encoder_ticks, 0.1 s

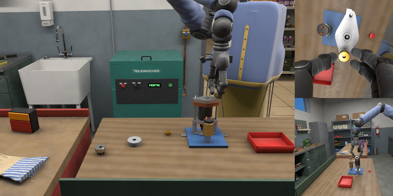R joints 127 11 -117 112 -59 27 -28, 641 85 210, 0 1 -100, -79 -61 0, 30, tips 0 -27 176, 15 25 178, -15 26 178. Torso joints 673. Base. Camera 1693 438 578, -78 -53 -34, -56 83 -2
3490,2168,721,3318,1379,2352,1734,30,0,-27,176,15,25,178,-15,26,178,673,0,0,2048

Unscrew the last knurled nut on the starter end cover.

3470,2174,748,3314,1344,2343,2016,30,0,-26,176,15,26,178,-15,26,178,672,0,0,2048
